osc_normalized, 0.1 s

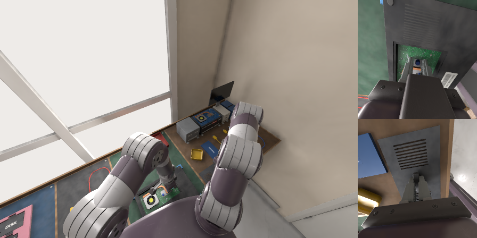R 240 -410 816, 0 0 -100, -99 -14 0, 13. L 281 -99 832, 1 -1 -100, -99 -14 -1, 24. Base. Camera 15 -38 1636, 64 -30 -71, -43 -91 0

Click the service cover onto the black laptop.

[0.000, -0.001, 0.021, 0.000, 0.000, 0.000, 1.00, -0.005, 0.000, 0.009, 0.000, 0.000, 0.000, 0.50, 0.000, 0.000, 0.000]
